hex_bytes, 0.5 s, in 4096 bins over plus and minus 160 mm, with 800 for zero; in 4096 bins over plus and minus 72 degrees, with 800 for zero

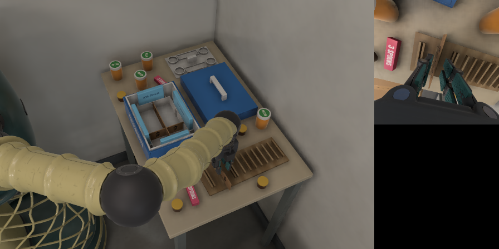R 124 1086 652, 1 100 -1, 90 -1 43, 27. Base. Camera 1161, 0 79 61, 100 0 0

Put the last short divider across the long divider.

7FB7FB946800800800C24800800800
